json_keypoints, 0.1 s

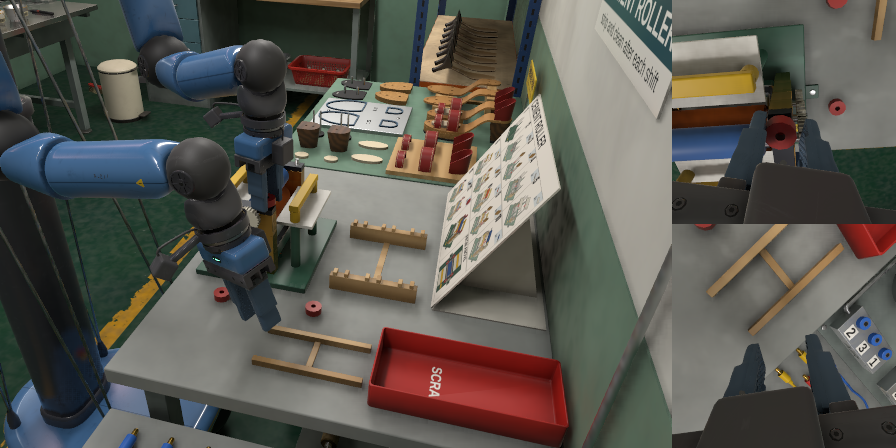R 520 -259 954, 29 0 -96, 83 -50 26, 39. L 455 -39 1007, 0 1 -100, -27 -96 -1, 32. Base. Camera 743 -789 1467, -18 82 -54, 97 24 3
{"right": {"points": [485.1, -258.4, 1068.9, 496.1, -243.8, 946.7, 544.8, -273.3, 961.8]}, "left": {"points": [455.5, -39.8, 1127.1, 448.2, -64.1, 1007.0, 462.3, -14.0, 1007.3]}, "base": [0.0, 0.0, 0.000]}

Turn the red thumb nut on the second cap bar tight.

{"right": {"points": [485.8, -260.5, 1067.9, 496.7, -245.6, 945.8, 545.3, -275.2, 960.7]}, "left": {"points": [472.1, -39.7, 1127.8, 465.0, -64.3, 1007.8, 479.0, -15.1, 1007.8]}, "base": [0.2, -0.3, -0.002]}
